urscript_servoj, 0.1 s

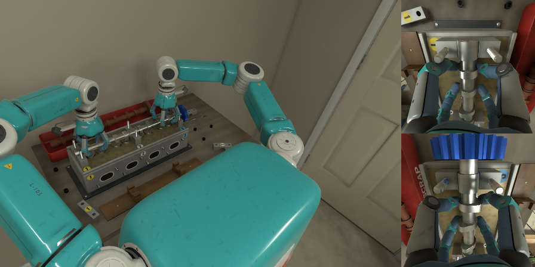R joints 98 53 -74 93 102 -93 -72, 494 -175 131, 1 0 -100, -69 73 -1, 38, tips 0 -25 122, 29 0 122, 0 27 122, -24 0 122. L joints 114 42 -96 85 -64 79 104, 501 105 131, 1 0 -100, 73 69 0, 38, tips 0 25 122, 28 0 123, 0 -26 123, -31 0 122. Torso joints 336. Base. Camera -132 300 732, 52 -57 -64, -66 -74 12
servoj([1.7087, 0.9210, -1.2917, 1.6265, 1.7858, -1.6181, -1.2524]) # right
rq_move(178) # right
set_thumb([0.000, -0.025, 0.122]) # right
set_index([0.029, 0.000, 0.122]) # right
set_middle([0.000, 0.027, 0.122]) # right
set_ring([-0.024, 0.000, 0.122]) # right
servoj([1.9970, 0.7407, -1.6700, 1.4853, -1.1156, 1.3864, 1.8165]) # left
rq_move(179) # left
set_thumb([0.000, 0.025, 0.122]) # left
set_index([0.028, 0.000, 0.123]) # left
set_middle([0.000, -0.026, 0.123]) # left
set_ring([-0.031, 0.000, 0.122]) # left
set_torso([0.336])
set_base([0.000, 0.000, 0.0000])

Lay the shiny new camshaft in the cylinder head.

servoj([1.7017, 0.9158, -1.2948, 1.6197, 1.7858, -1.6178, -1.2568]) # right
rq_move(208) # right
set_thumb([0.000, -0.014, 0.117]) # right
set_index([0.012, 0.000, 0.116]) # right
set_middle([-0.002, 0.009, 0.115]) # right
set_ring([-0.007, 0.000, 0.115]) # right
servoj([1.9939, 0.7383, -1.6714, 1.4844, -1.1176, 1.3838, 1.8150]) # left
rq_move(209) # left
set_thumb([0.000, 0.013, 0.117]) # left
set_index([0.009, 0.000, 0.116]) # left
set_middle([0.002, -0.008, 0.115]) # left
set_ring([-0.014, 0.000, 0.117]) # left
set_base([0.000, 0.000, 0.0002])
